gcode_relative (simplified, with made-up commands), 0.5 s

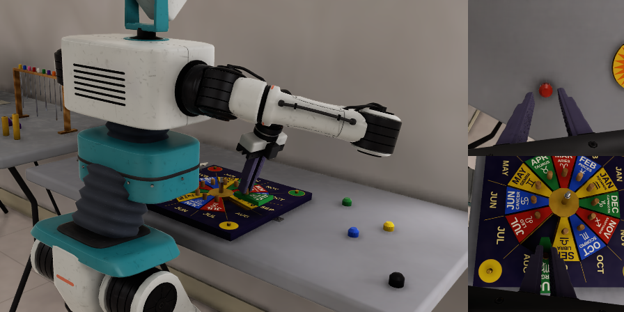R 307 -120 85, 5 35 -93, 99 -13 0, 12. L 538 523 51, 0 0 -100, -76 -65 0, 42. Base. Camera -773 -906 573, 76 58 -29, 62 -79 4

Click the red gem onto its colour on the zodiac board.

T1 G91 G1 X8.3 Y42.0 Z-5.6 A-0.5 B0.1 C-19.8 S0.0
